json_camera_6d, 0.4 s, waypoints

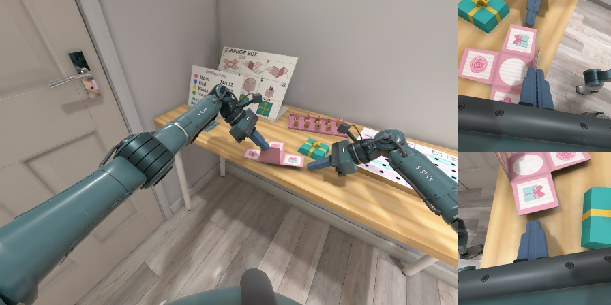R 273 45 620, -68 32 65, 39 -59 71, 0. L 115 -21 607, 70 67 24, -35 62 -70, 0. Base. Camera 453, 0 -77 -64
{"right": {"position": [0.273, 0.045, 0.620], "rotation": [-0.613, -0.741, -0.275, 0.394, -0.589, 0.706], "gripper": 0.000}, "left": {"position": [0.115, -0.021, 0.607], "rotation": [0.625, -0.406, -0.667, -0.352, 0.616, -0.704], "gripper": 0.000}, "base": [0.000, 0.000, 0.000]}

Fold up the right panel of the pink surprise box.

{"right": {"position": [0.272, 0.045, 0.621], "rotation": [-0.616, -0.739, -0.273, 0.395, -0.590, 0.704], "gripper": 0.000}, "left": {"position": [0.107, -0.022, 0.609], "rotation": [0.607, -0.393, -0.691, -0.392, 0.609, -0.690], "gripper": 0.000}, "base": [0.000, 0.000, 0.001]}
